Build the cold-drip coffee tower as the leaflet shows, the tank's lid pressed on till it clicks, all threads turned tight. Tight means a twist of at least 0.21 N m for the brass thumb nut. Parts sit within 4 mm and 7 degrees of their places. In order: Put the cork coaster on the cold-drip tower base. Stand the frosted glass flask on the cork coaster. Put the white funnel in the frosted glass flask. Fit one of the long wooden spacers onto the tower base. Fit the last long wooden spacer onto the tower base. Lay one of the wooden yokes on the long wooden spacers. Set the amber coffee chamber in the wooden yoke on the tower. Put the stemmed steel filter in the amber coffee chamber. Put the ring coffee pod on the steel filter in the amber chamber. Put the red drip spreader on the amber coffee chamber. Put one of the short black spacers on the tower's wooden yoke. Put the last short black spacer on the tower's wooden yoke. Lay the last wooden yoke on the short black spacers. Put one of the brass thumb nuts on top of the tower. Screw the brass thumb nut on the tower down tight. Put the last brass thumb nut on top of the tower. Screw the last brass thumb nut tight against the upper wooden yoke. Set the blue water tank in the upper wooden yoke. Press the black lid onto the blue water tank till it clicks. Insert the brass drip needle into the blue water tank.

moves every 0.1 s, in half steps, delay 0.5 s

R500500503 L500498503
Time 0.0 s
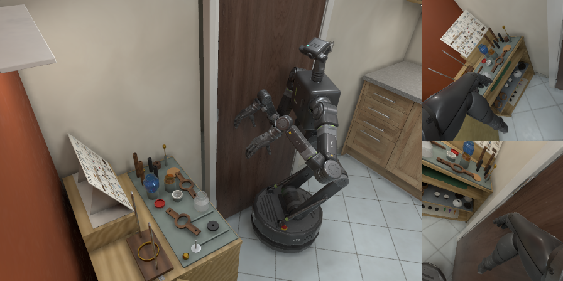C536 R549770662500600500400500492096t515488623i521606624m504606625r487607622l472604602e608784695 L557750568500600500600500508096t515512623i521394624m504394625r487393622l472396602e631742525

hold
Li501500500r500511501l500502501
R498498501 Li502500500m501500500r500542494l502524507
Li502500500m502500500r502563467l506554496
Lr503550448l507561468
Lr502523457l505538455
Ll501511465
Ll500500486
Lr500500498l501500497
R500494503 L498492501r500500498l501500498e505486497
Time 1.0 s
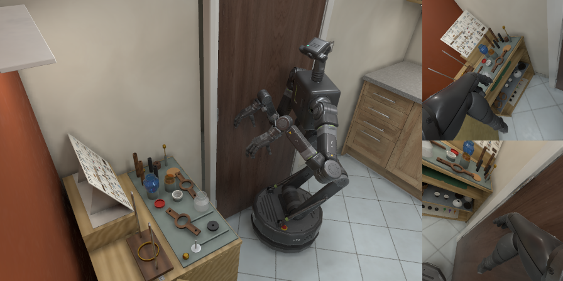C536 R549770662500600500400500492096t515488623i521606624m504606625r487607622l472604602e608784695 L557750568500600500600500508096t515512623i523395624m505394625r488438613l474424609e631742525

R500478503e498478504 L498478501r500500498e510460490
R500460503e496462508 L500460503r500500498e512432486
R500450503e493452507 L500448503l500500499e511422485
R500452503e496452505 L500450503r500500499e511422487
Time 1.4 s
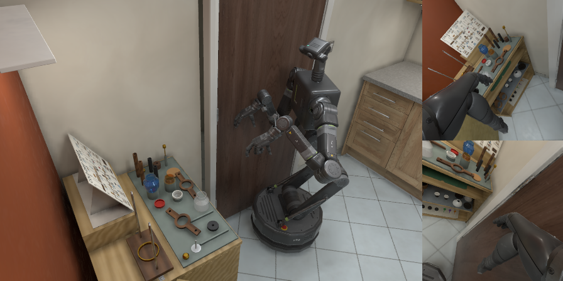C536 R549770662500600500400500492096t515488623i521606624m504606625r487607622l472604602e608784695 L557750568500600500600500508096t515512623i523394624m506394625r490461570l478462563e631742525

R500462500e503458505 L500462503r500499499l500499499e513430488
R500478500e505474504 L500478503e513448491
Lr500499499e508474494
hold
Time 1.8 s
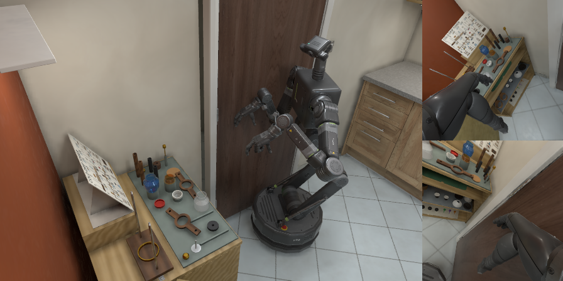C536 R549766662500600500400500492096t515488623i521606624m504606625r487607622l472604602e607780696 L557747568500600500600500508096t515512623i523394624m506394625r490461568l479462561e632735523

hold
L498496501
hold
R500502503
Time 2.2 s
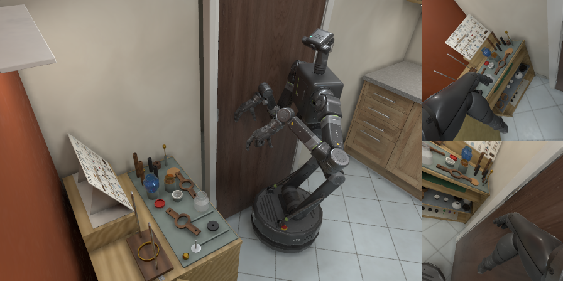C536 R549759662500600500400500492096t515488623i521606624m504606625r487607622l472604602e607772697 L557739568500600500600500508096t515512623i523394624m506394625r490460567l479461560e635722521

R505522507504500492500
R514564517510502480500
R535618532522504465500
R562668549530506449500
R596698566536504437500
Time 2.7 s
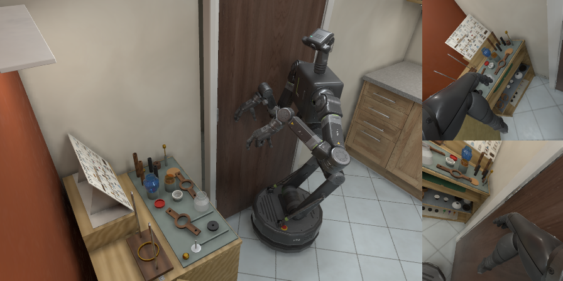C536 R549759662500600500400500492096t515488623i521606624m504606625r487607622l472604602e607772697 L557739568500600500600500508096t515512623i523394624m506394625r490460566l479461560e635721521

R634712584542504428500
R664702599544502427500
R683676605543500430500
R684642602539500438500
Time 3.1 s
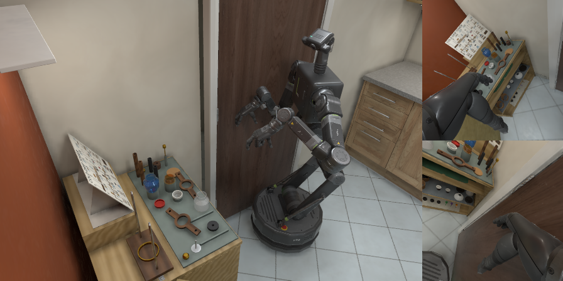C536 R552771665512599507401513493096t515488623i521606624m504606625r487607622l472604602e612774700 L557739568500600500600500508096t515512623i523394624m506394625r490460566l479461560e635721521

R662600589532498448500
R618562566522498462500
R567530538512498479500
R523510515
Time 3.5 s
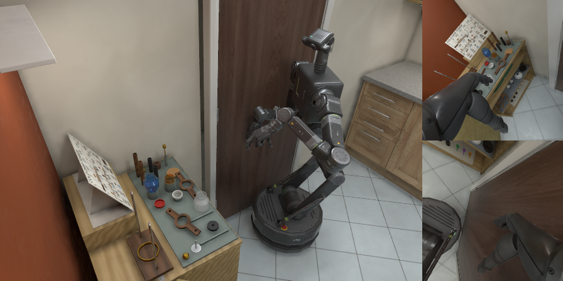C536 R577809681554578531417555505096t515488623i521606624m504606625r487607622l472604602e632777710 L557739568500600500600500508096t515512623i523394624m506394625r490460566l479461560e635721521

hold
hold
hold
R498500501
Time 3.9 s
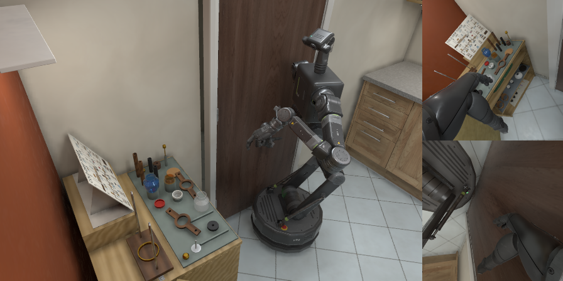C536 R610830699577545546442579520096t515488623i521606624m504606625r487607622l472604602e647775719 L557739568500600500600500508096t515512623i523394624m506394625r490460566l479461560e635721521

hold
B501501499
B504507493
B509515483
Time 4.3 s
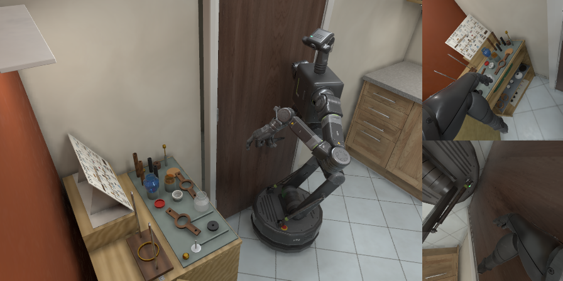C536 R613831701578542547444580521096t515488623i521606624m504606625r487607622l472604602e649774720 L557739568500600500600500508096t515512623i523394624m506394625r490460566l479461560e635721521

B515524472
B520533462
B525541453
B529546447
R499498498 B532550442
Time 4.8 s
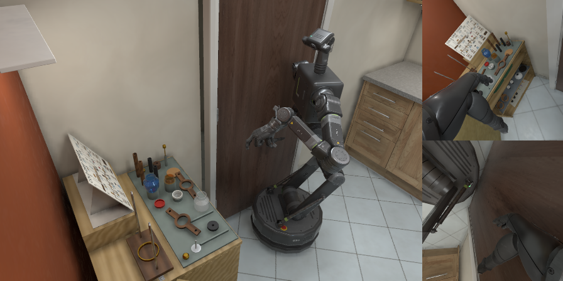C536 R614832700578542546444580522096t515488623i521606624m504606625r487607622l472604602e649774719 L556738568500600500600500507096t515512623i523394624m506394625r490460566l479461560e633721520

B535554436
B537557433
B538557433
B537556434
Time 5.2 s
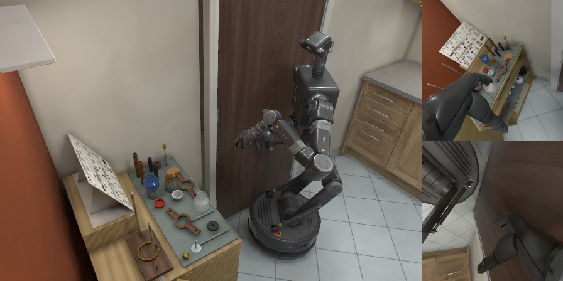C536 R611832687583542536447580529096t515488623i521606624m504606625r487607622l472604602e648775703 L537739563500600500600500495096t515512623i523394624m506394625r490460566l479461560e612721507

B536555436
B533551441
B530547446
B526541452
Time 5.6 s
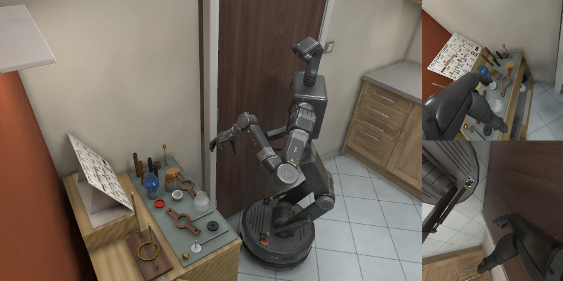C536 R604831667589542520454580538096t515488623i521606624m504606625r487607622l472604602e644774678 L508739559500600500597500476096t515512623i523394624m506394625r490460566l479461560e571721492

B521534460
B516526469
B510517480
B505508490
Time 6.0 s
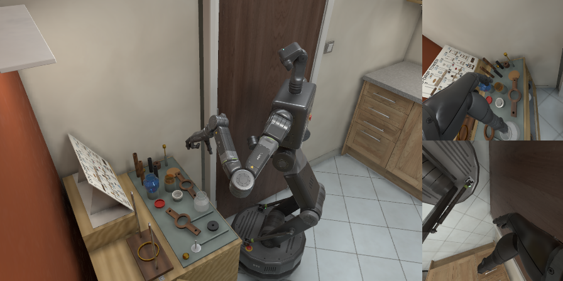C536 R593831650591542503462580546096t515488623i521606624m504606625r487607622l472604602e634774652 L478739562500600500591500459096t515512623i523394624m506394625r490460566l479461560e528721484

hold
hold
hold
hold
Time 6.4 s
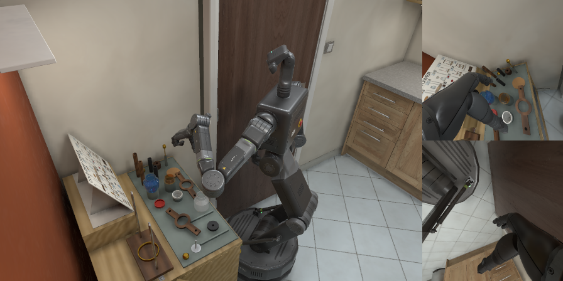C536 R585831642591542493467580550096t515488623i521606624m504606625r487607622l472604602e626774637 L461739566500600500586500449096t515512623i523394624m506394625r490460566l479461560e499721483

hold
hold
hold
hold
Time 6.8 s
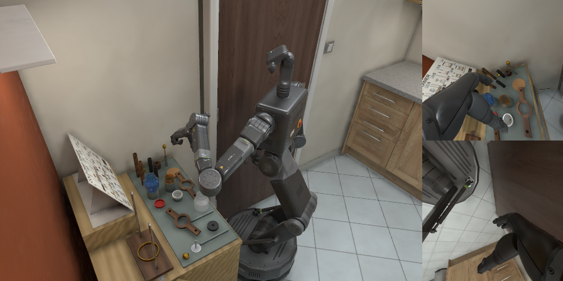C536 R585832642590542492467580550096t515488623i521606624m504606625r487607622l472604602e625774636 L461739568500600500585500448096t515512623i523394624m506394625r490460566l479461560e495721484

L501490504t500499500i500501500m500501500
L498486504500504500500t500497501i500503501m500502500r500500499l500500499
L494496509500508500500t500498501i501501501
L488516518500514500500
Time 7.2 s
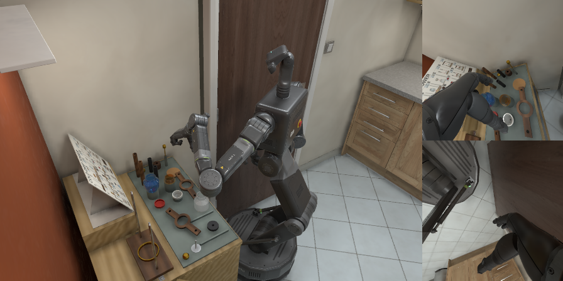C536 R585831641591542492467580550096t515488623i521606624m504606625r487607622l472604602e625774635 L460739567500600500585500448096t515512623i523394624m506394625r490460566l479461560e496721483

L481542528500524500500
L473562539500532500500i500499500
L469580546500538500500
L467588550500542500500
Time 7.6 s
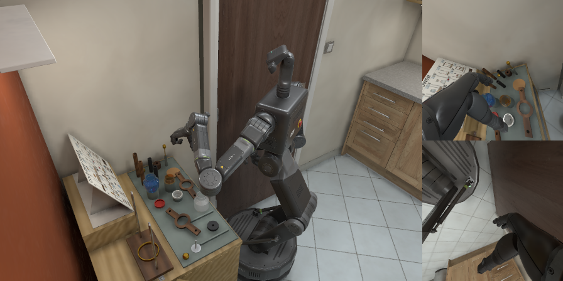C536 R585831641591542492467580550096t515488623i521606624m504606625r487607622l472604602e625774635 L461737567500600500585500447096t515511623i523396625m506395625r490460566l479461560e495721483

L466592552500544500500
L464594553500544500500
L465594554501542502500
L467596553501544502500
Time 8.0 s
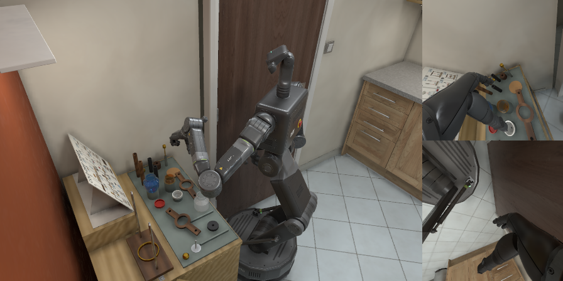C536 R585831641591542492467580550096t515488623i521606624m504606625r487607622l472604602e625774635 L457746573500600500574500433096t515510624i524397625m506396625r490460566l478461559e495725485

L467596550501544502500
L467596550500542500500
L468596548500540500500
L471592545500538503500
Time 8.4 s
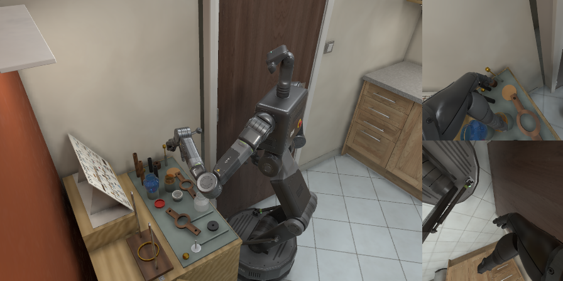C536 R585831641591542492467580550096t515488623i521606624m504606625r487607622l472604602e625774635 L450765582501600500552499414096t515510624i524396625m506396625r490460566l478461559e494734492

L477580533500532503500
L485562523501524502500
L492536513501514502500
L499518506
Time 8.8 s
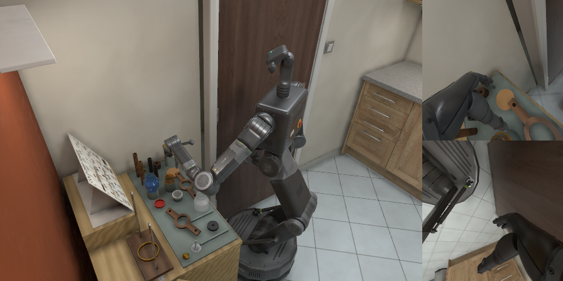C536 R585831641591542492467580550096t515488623i521606624m504606625r487607622l472604602e625774635 L443784592501600500525499403096t515510624i524396625m506396625r490460566l478461559e492742504

hold
hold
hold
hold
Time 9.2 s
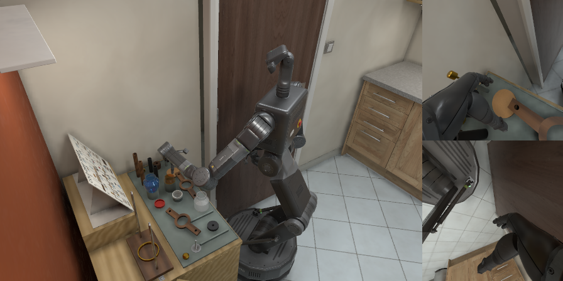C536 R585831641591542492467580550096t515488623i521606624m504606625r487607622l472604602e625774635 L439799598501600500506500400096t515510624i524396625m506396625r490460566l478461559e489747516

hold
hold
hold
L501498504
hold
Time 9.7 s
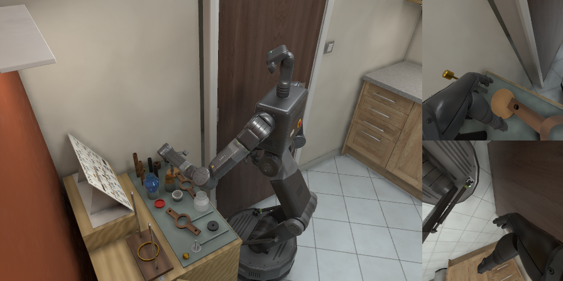C536 R585831641591542492467580550096t515488623i521606624m504606625r487607622l472604602e625774635 L439800598500600500504500400096t515510624i524396625m506396625r490460566l478461559e489748518

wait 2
L501506502t500496501i500504501m500503500
L503518500t500495501i500502501m500501500
L503534500t500490502i500504501m500504500r500500499l501500499
L501544502t500499500i500501500m500501500r500500501l501500500
L501540502500502500500t500495501i500503501m500504501r500500499
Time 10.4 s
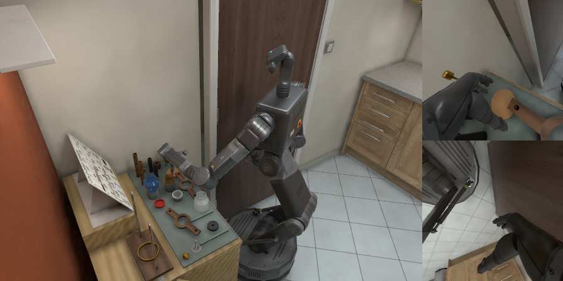C536 R585831641591542492467580550096t515488623i521606624m504606625r487607622l472604602e625774635 L439800598500600500504500400096t515510624i524396625m506396625r490460566l478461559e489748518

L501530502t500502499i500500499m500502500r500500501l500500501
L500516500t500495499i500506499m500507500
Lt500492499i500508499m500511499
L500500503t500490500m500512500
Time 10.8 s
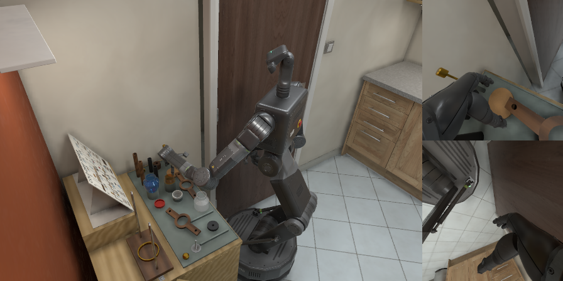C536 R585831641591542492467580550096t515488623i521606624m504606625r487607622l472604602e625774635 L439804598500600500504500400089t515503625i524400626m506399625r490460565l479461559e490749518

Lt500501500i500495499m500507500
Lt500493501i500501501m500502500r500500499l500500499
Lt500485501i499505501m500504500r500500497l500500497
Lt500478500i499510501m500507500l501500497
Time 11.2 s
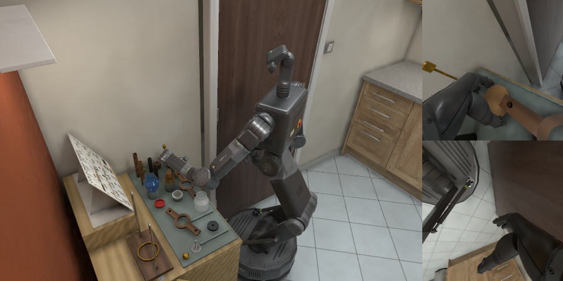C536 R585831641591542492467580550096t515488623i521606624m504606625r487607622l472604602e625774635 L439810598500600500503500400081t515500625i524405627m506404625r490460566l479461560e491751520

Lt500481500i499507501r500500497
Lm500509500r500500497l501499498
Ll501500498
L501498502r500500497l500500498
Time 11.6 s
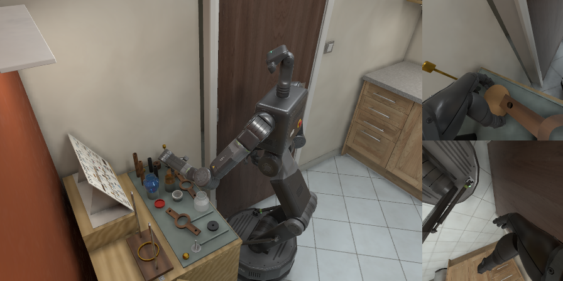C536 R585831641591542492467580550096t515488623i521606624m504606625r487607622l472604602e625774635 L439810598500600500503500400078t516499625i524405626m506408625r490460566l479461559e491751521

L501496502r500500497l500500498
L502494499505500504500
L502492496514500510500r500499497l500499498
L505490494525500514500
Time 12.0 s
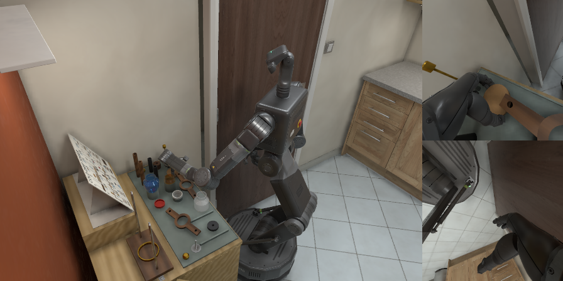C536 R585831641591542492467580550096t515488623i521606624m504606625r487607622l472604602e625774635 L439810598500600500503500400075t515497625i523406626m506407625r490460562l479460556e491751521

L507486493529500516500
L503488498525500514500i500507500r500499499l500499499
L496490505518500512500
L491494519
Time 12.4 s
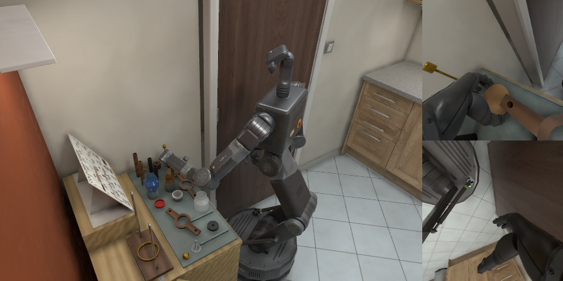C536 R585831641591542492468580550096t515488623i521606624m504606625r487607622l472604602e625774635 L439809598499600502503502400076t515497625i523406626m506407625r490460559l479460553e491751520

L487496526r499499499
L484498526
L488498521500500500500
L494500512
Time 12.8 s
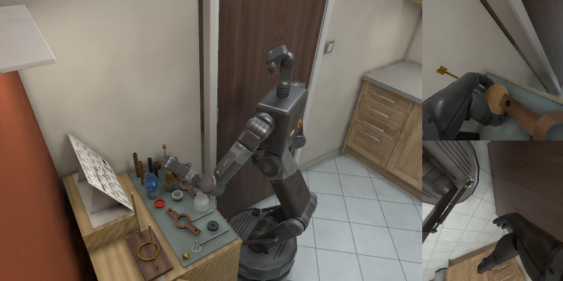C536 R585831641591542492467580550096t515488623i521606624m504606625r487607622l472604602e625774635 L440807597489597519502519402075t515497625i524406626m506407625r490459557l478459552e497753513

hold
hold
hold
L501488502
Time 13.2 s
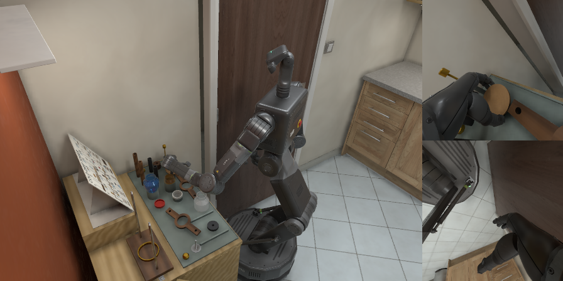C536 R585831641591542492467580550096t515488623i521606624m504606625r487607622l472604602e625774635 L437807602487597522502522402075t515497625i524406626m506407625r490458556l478458551e497754516

L501472502500498500500
L502444499500494500500
L503422493500490500500
L509404479500480497500
L517402458499472496500
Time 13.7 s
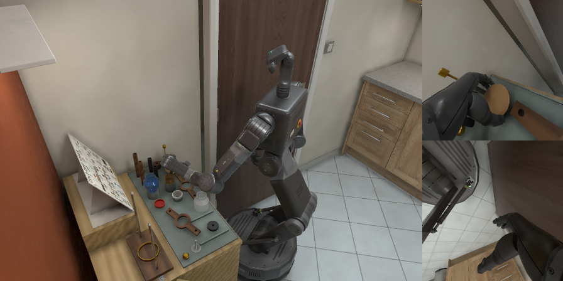C536 R585831641591542492467580550096t515488623i521606624m504606625r487607622l472604602e625774635 L436807602487597522502522402075t515497625i524406626m506407625r490458556l478458551e496755517

L525416435498464494500
L532442421500460493500
L535470408500458493500
L538490404500458493500e564468410
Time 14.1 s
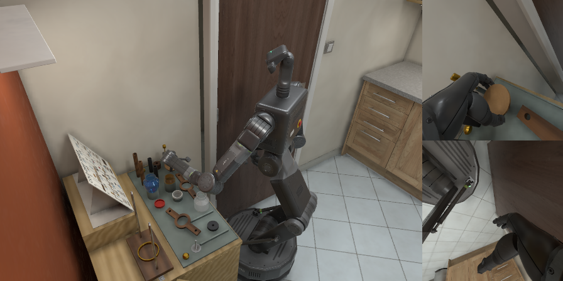C536 R585831641591542492468580550096t515488623i521606624m504606625r487607622l472604602e625774635 L437798602486597521505522403075t515497625i524406626m506407625r490458556l478458551e495752513

L536504403500458493500
L532512401500456493500
L527516397500456493500
L521518399499458491500e588494454
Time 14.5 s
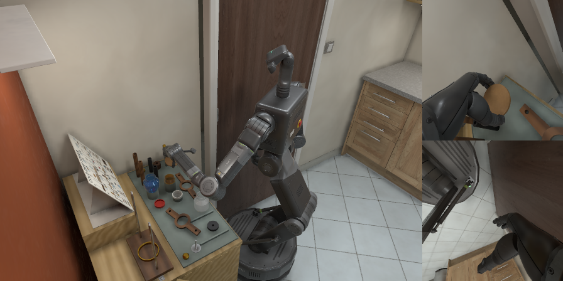C536 R585831641591542492468580550096t515488623i521606624m504606625r487607622l472604602e625774635 L441782590485597518527521406075t515497625i524406626m506407625r490458556l478458551e499745498

L513518397497458492500e588506469
L506518395497456492500t502483500r500499500
L499518395497456492500
L493518397499456491500
